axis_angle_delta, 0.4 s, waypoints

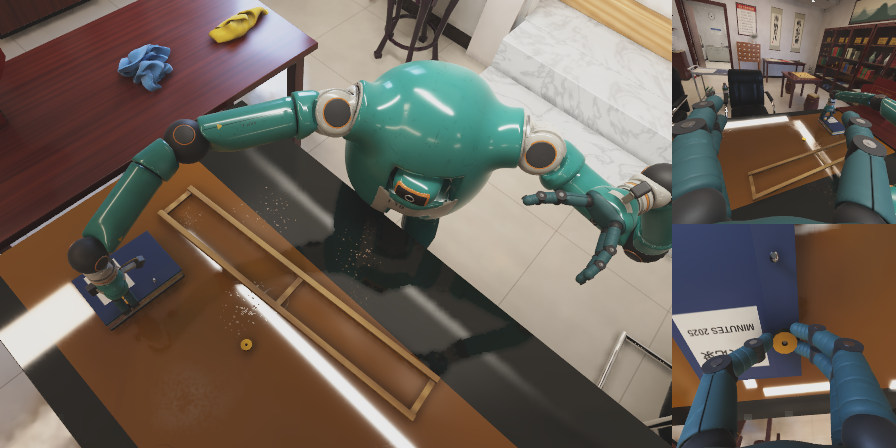R 467 -656 819, 0 0 -100, 64 77 0, 18, tips 0 -19 145, 12 15 146, -12 18 146. L 389 173 1281, 58 -81 -7, -81 -58 6, 126, tips 0 75 145, 12 -74 147, -12 -74 147. Base. Camera 808 -193 1904, -51 1 -86, -14 99 9

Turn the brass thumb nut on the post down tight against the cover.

right position: 0.1 0.0 0.0; rotation: 0.00 0.00 -1.00 52.4; gripper: 0.3; thumb: 0.0 1.1 -0.4; index: 0.0 -0.4 -0.1; middle: 0.0 -1.0 -0.3
left position: 0.0 0.0 0.0
base: 0.0 0.0 0.0
